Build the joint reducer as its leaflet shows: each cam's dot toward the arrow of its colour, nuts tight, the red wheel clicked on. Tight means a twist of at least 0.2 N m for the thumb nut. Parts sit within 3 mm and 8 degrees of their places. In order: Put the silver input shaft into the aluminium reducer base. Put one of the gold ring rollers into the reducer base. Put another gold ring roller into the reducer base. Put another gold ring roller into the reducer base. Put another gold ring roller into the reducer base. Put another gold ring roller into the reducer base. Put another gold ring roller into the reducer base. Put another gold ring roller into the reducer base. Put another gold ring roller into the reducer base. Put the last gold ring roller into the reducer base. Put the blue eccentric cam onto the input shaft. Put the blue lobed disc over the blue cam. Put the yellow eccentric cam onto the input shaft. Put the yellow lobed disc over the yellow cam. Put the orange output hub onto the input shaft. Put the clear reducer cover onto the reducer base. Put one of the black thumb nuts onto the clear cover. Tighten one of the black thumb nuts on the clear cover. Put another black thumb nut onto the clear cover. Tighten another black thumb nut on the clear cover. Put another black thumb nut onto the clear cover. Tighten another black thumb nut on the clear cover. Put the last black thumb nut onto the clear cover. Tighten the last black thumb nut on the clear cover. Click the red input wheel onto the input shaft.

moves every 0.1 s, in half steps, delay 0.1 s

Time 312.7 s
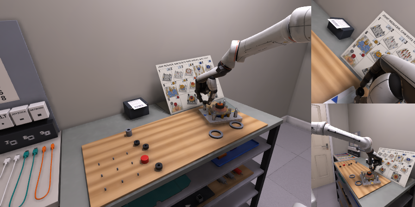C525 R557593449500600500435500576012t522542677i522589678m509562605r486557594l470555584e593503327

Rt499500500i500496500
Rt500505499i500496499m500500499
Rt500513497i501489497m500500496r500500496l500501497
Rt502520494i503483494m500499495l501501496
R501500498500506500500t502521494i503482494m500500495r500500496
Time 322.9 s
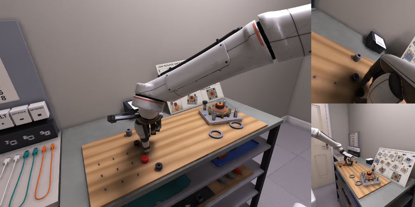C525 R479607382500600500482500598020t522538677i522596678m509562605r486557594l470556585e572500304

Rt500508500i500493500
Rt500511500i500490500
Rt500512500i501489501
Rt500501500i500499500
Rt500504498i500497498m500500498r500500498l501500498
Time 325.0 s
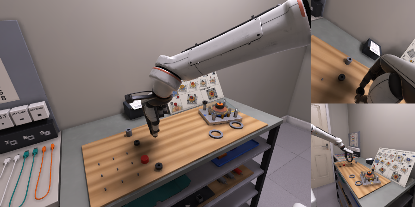C525 R492590388500600500461500592009t522546676i522588678m509563590r486560579l469560572e588496298

R586476533500470500500
R582480532500472500500
R578486531500474500500
R576486530500476500500
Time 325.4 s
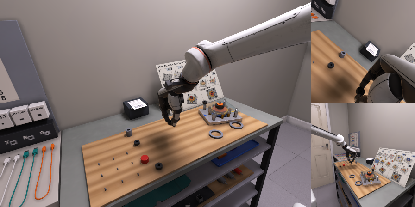C525 R510586395499600500442499581009t522546676i522588678m510564589r485561579l469560572e596496292

R577490528501476498500
R581490529501474498500
R582490532498474499500
R585488535498474499500
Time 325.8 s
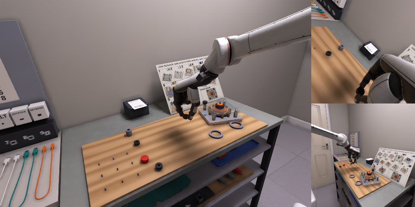C525 R527584401499600500428499569009t522546676i522588678m510564589r485561579l469560572e597496290

R594490536501472498500
R599492537501470498500
R603494540499468497500
R603496540499468497500
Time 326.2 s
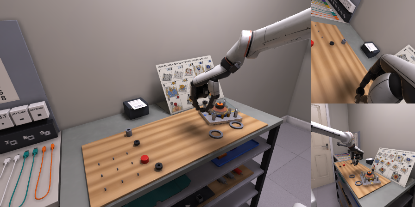C525 R548582409499600501414499551009t522546676i522588678m510564589r485561579l469560572e596496297

R603498540499468497500
R601500540497468497500
R601504540497466497500
R601506538497466497500
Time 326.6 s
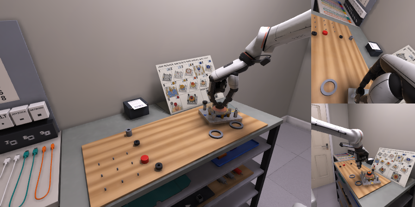C525 R570581418498600501404498529009t522546676i522588678m510564589r485561579l469560572e598498312

R589510532497468497500
R571516527497474497500
R550524520497482497500
R532528512
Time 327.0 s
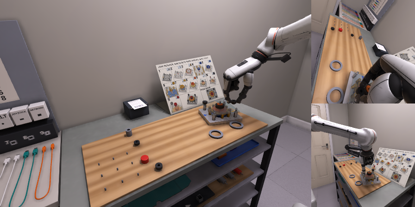C525 R586584425498600500400498510009t522546676i522588678m510564589r485561579l469560572e603503326

R514526502499496496500
R503518499
hold
hold
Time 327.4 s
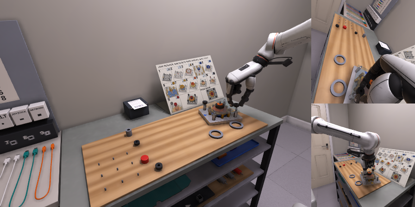C525 R588589425499600500400499508009t522546676i522588678m510564589r485561579l469560572e603504328

Rt501506499
hold
hold
hold
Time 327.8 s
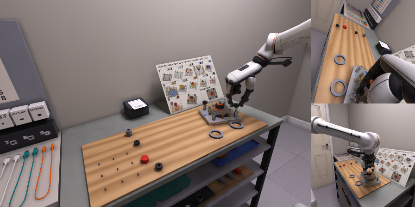C525 R588588425500600500400500508009t522546677i522588678m510564589r485561579l469560572e603504328

R499500497
R497500497
hold
hold
hold
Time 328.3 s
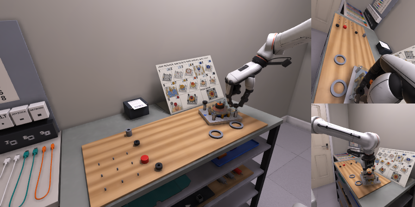C525 R588589425500600500400500508009t522546677i522588678m510564589r485561579l469560572e603504328

R503500497499500502500
R507502498496500505500
R507502498
R503502499
R501502498
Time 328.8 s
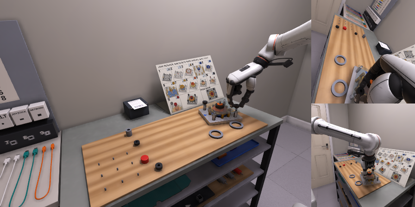C525 R588589425497600498400498508009t522546677i522588678m510564589r485561579l469560572e604505329

R501504498
R501506498
R499508497
R499510497
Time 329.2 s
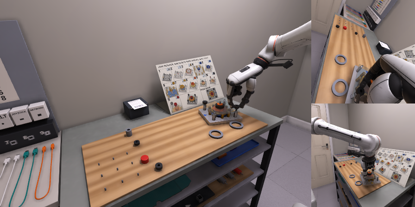C525 R589591425498600498400498508009t522546677i522588678m510564589r485561579l469560572e604505330

hold
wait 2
Rt501507498i501493498m500500501r500500501l500500501
Rt500499500i500501500m500500502r500499502l500499502
Rt499495500i500505500m500499504r500499503l501499503
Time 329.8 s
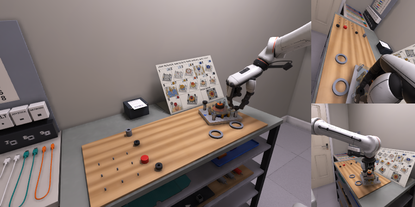C525 R589592425498600498400498508009t522546677i522588678m510564589r486561580l469560572e604505330

Rt495496500i504504500m500499504r500499503l501499503
Rt489500500i511501500m500500504r500500503
Rt484506500i516495500m500500503l501500502
Rt485509500i515492500r500500502
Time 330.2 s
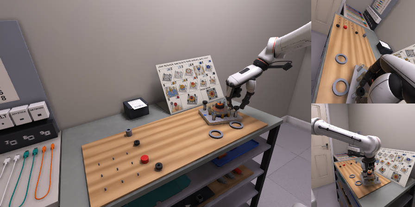C525 R588592425498600498400498508014t514542677i530591678m510563594r486560584l469558575e604505330

Rt492509500i507491500m500500502r500499502l501500502
Rt501509500i499491499
Rt507510499i495490498m500500502
Rt509506499i495493498r500500501
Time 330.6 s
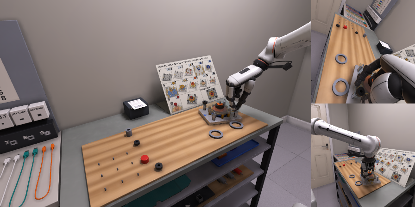C525 R588592425498600498400498508000t504552677i539581678m510563596r486559586l469558578e604505330

hold
Rt509504499i496496498l500499501
Rt509504499i495497498m500500501r500500501
Rt511504499i494497498
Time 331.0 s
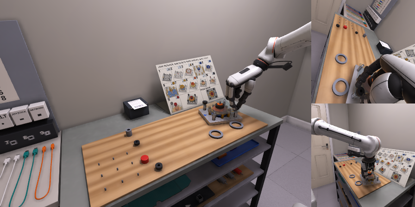C525 R588592425498600498400498508000t507551677i536581678m510563597r486559587l469558578e604505330

Rt512505499i493496498
Rt512505498i493496498
Rt512507498i493495498
Rt510508498i494493498
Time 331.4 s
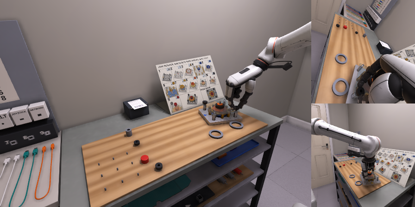C525 R588592425498600498400498508007t515547677i528586678m510563598r486559587l469557579e604505330

Rt506500500i496501500
Rt504498500i498503500
Rt502496499i499505499
Rt499497499i502504499
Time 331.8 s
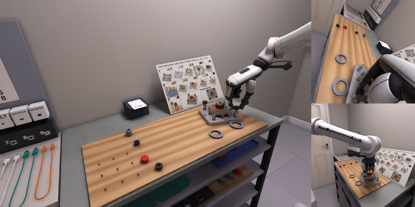C525 R588592425498600498400498508011t521544677i522589678m510563598r486559587l469557579e604505330

Rt491499500i508502500
Rt485504500i514496500
Rt483508500i515492500
Rt489509500i510491500
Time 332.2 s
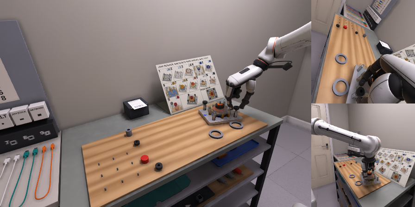C525 R588592425498600498400498508012t510544677i533590678m510563598r486559587l469557579e604505330

Rt498509500i503492500
Rt505510499i497491498
Rt508510499i495491498
Rt508505500i496495499
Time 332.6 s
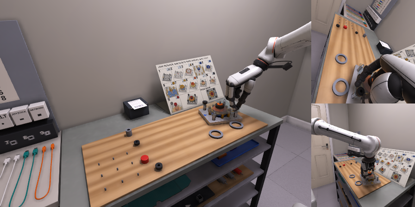C525 R589592425498600498400498508000t505553677i538580677m510563598r486559587l469557579e604505330

Rt508504500i496496499
Rt509504499i495497498
Rt510504499i494497498
Rt511504498i493497498
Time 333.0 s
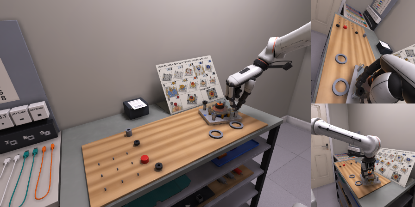C525 R588592425498600498400498508001t508551677i535582678m510563598r486559587l469557579e604505330

Rt512505498i493496498
Rt512506497i493495497
Rt511507497i494494497
Rt510509498
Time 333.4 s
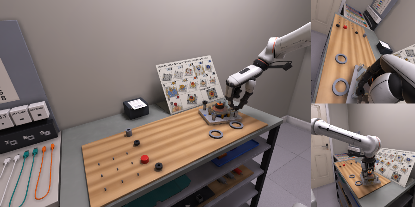C525 R588592425498600498400498508008t516546677i526587678m510563598r486559587l469557579e604505330

R501498498t504499500i497502500
Rt503496500i499505500
Rt501496499i501505500
Rt495498500i506503500
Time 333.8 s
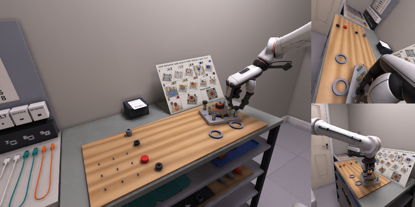C525 R589592425498600498400498508013t521543677i522590678m510563598r486559587l469557579e604505330

Rt487502500i512498500
Rt483507500i515493500
Rt486509500i513492500
Rt494509500i505492500
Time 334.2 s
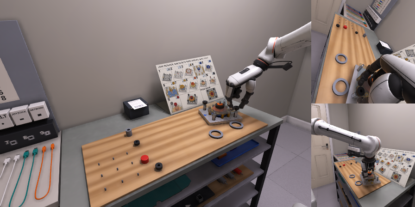C525 R589592425498600498400498508009t507545677i537588678m510563598r486559587l469557579e604505330

Rt503510500i499491499
Rt508510499i495490498
Rt508506500i495493499
Rt508504499i496495498
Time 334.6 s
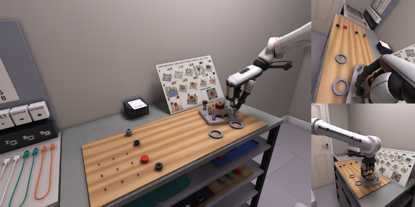C525 R589592425498600498400498508000t505554677i538580678m510563598r486559587l469557579e604505330

Rt508503499i495496498
Rt509503499i495496498
Rt511504499i494497498
Rt512504498i493496497
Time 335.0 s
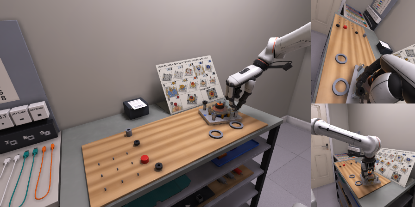C525 R588592425498600498400498508002t508550677i534583678m510563598r486559587l469557579e604505330

Rt512505498i492495497
Rt511507498i493494498
Rt510508498i495493498
Rt505500500i497501500
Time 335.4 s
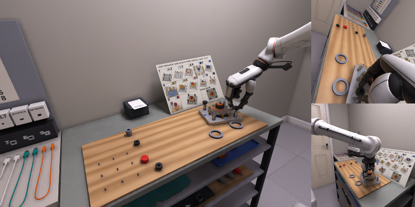C525 R589592425498600498400498508008t517546677i524588678m510563598r486559587l469557579e604505330

Rt504497500i499503500
Rt502496500i500505500
Rt498497500i503503500
Rt490500500i509500500
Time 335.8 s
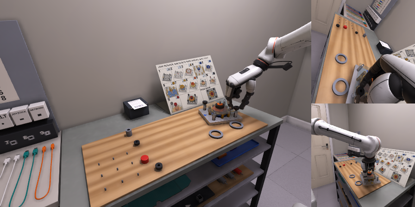C525 R589592425498600498400498508014t522543677i523591678m510563598r486559587l469557579e604505330

Rt484505500i515495500
Rt483509499i515492499
Rt491509499i509492499
Rt499509499i501492499
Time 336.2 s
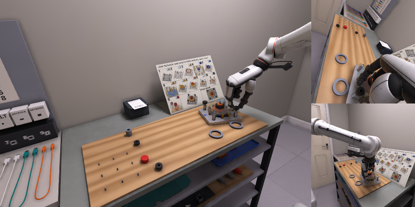C525 R589592425498600498400498508006t504548677i539586678m510563598r486559587l469557579e604505330

Rt507509500i496491499
Rt508509499i495491498
Rt508505500i496495499
Rt508504499i496496498
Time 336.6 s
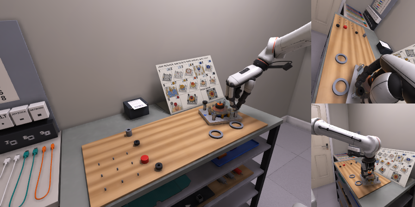C525 R589592425498600498400498508000t505554677i538580678m510563598r486559587l469557579e604505330

Rt509503499i495496498
Rt511503499i494496498
Rt512504499i493496498
Rt512505498i492496497
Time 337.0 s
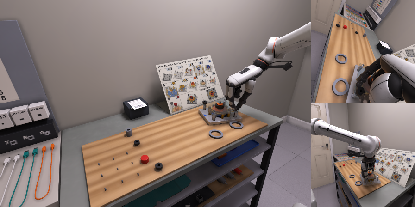C525 R588592425498600498400498508003t509550677i533584678m510563598r486559587l469557579e604505330

Rt512506498i493495498
Rt511508498i494493498
Rt509508498
Rt504498500i498502500
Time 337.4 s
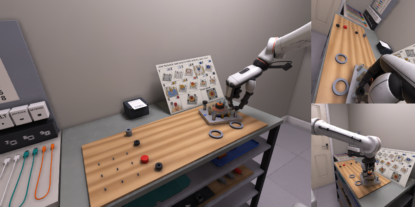C525 R589592425498600498400498508008t519546677i523588678m510563598r486559587l469557579e604505330

Rt502495499i500505499
Rt499496499i501505499
Rt493498500i507502500
Rt486503500i513497500
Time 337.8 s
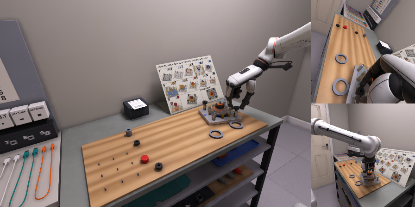C525 R589592425498600498400498508015t521542676i523592677m510563598r486559587l469557579e604505330

Rt483508500i516492500
Rt487509500i511491500
Rt496509500i504492500
Rt504509500i497491499
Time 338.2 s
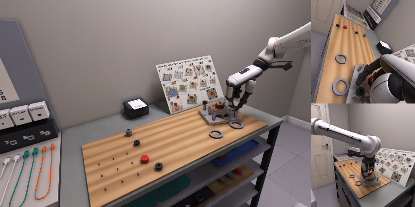C525 R589592425498600498400498508004t502549677i540584678m510563598r486559587l469557579e604505330

Rt508510499i494491498
Rt508506499i495494498
R499500497t508504499i496495498
Rt509504499i496496498
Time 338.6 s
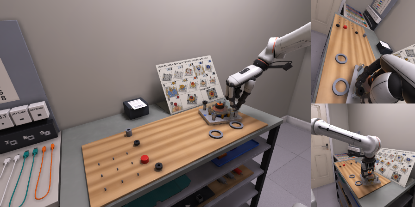C525 R589592425498600498400498508000t505553677i537581678m510563598r486559587l469557579e604505330

Rt511504499i495496498
Rt512504499i494496498
Rt512505498i492496497
Rt512506498i493495497
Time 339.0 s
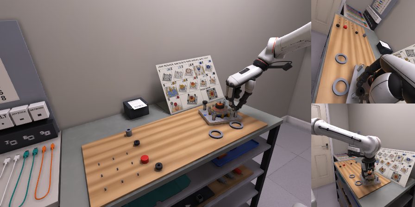C525 R588592425498600498400498508004t511548677i532585678m510563598r486559587l469557579e604505330

Rt511507498i493494498
Rt510508498
Rt505499500i497502500
Rt503496500i499504500
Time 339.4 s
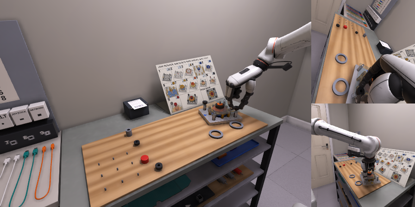C525 R588592425498600498400498508009t520546677i523587678m510563598r486559587l469557579e604505330

Rt501496500i500505500
Rt496497500i504503500
Rt489501500i511500500
Rt483506500i515495500
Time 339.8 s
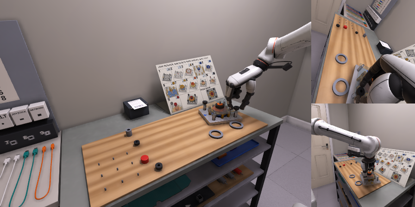C525 R588592425498600498400498508015t519541677i525592678m510563598r486559587l469557579e604505330

Rt484509500i514492500
Rt492509499i507491499
Rt502510499i500491499
Rt507510499i495490498
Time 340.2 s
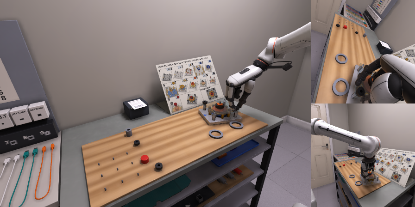C525 R588592425498600498400498508001t502551677i540583678m510563598r486559587l469557579e604505330

Rt509506500i495493499
hold
Rt509504499i496496498
Rt509504499i495496498
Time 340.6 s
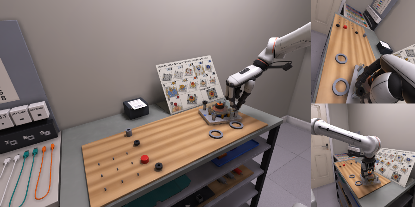C525 R588592425498600498400498508000t506552677i537581678m510563598r486559587l469557579e604505330

Rt511504498i494497497
Rt512505498i493496497
Rt512505498i492496498
Rt512507498i493495498
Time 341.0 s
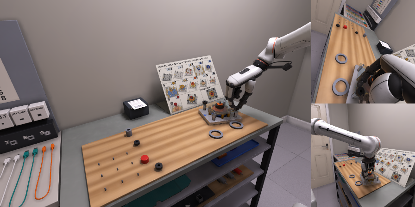C525 R588592425498600498400498508005t512548677i530585678m510563598r486559587l469557579e604505330

Rt511508498i495493498
Rt506500500i496501500
Rt504498500i498503500
Rt502496500i499505500
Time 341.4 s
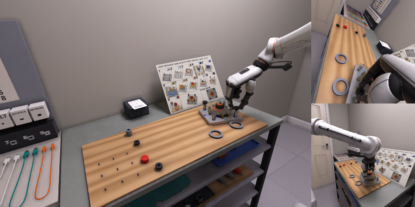C525 R588592425498600498400498508010t520545677i523588678m510563598r486559587l469557579e604505330

Rt499497499i502504499
Rt491499500i508502500
Rt485504500i514497500
Rt483508500i516492500
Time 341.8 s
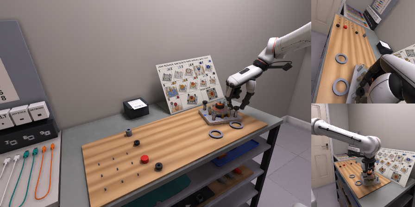C525 R588592425498600498400498508015t516542677i527592678m510563598r486559587l469557579e604505330

Rt489510500i510491500
Rt498509499i503491499
Rt505510499i496491498
Rt508509499i495491498
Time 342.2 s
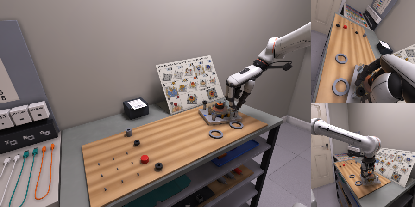C525 R588592425498600498400498508000t503552677i540581677m510563598r486559587l469557579e604505330

Rt508505500i496495499
Rt508504500i496496499
Rt509504499i495497498
Rt510504499i494497498
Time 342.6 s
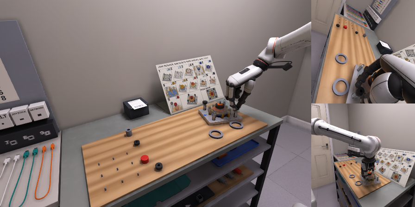C525 R588592425498600498400498508000t506552677i536581678m510563598r486559587l469557579e604505330

Rt511504498i493497498
Rt512505498i493496498
Rt512506498i493495498
Rt511508498i494494498
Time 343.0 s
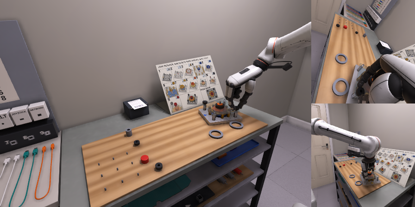C525 R588592425498600498400498508007t514547677i528586678m510563598r486559587l469557579e604505330

Rt510509498
Rt505499500i498502500
Rt503496499i499505499
Rt501496499i500505499
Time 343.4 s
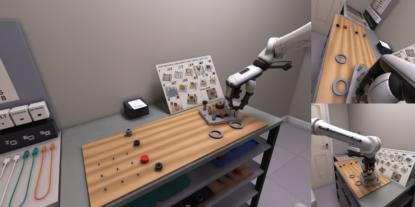C525 R588592425498600498400498508010t520544678i523588678m510563598r486559587l469557579e604505330

Rt495498499i505503500
Rt487502500i512499501
Rt483507500i516493500
Rt486509500i514491500
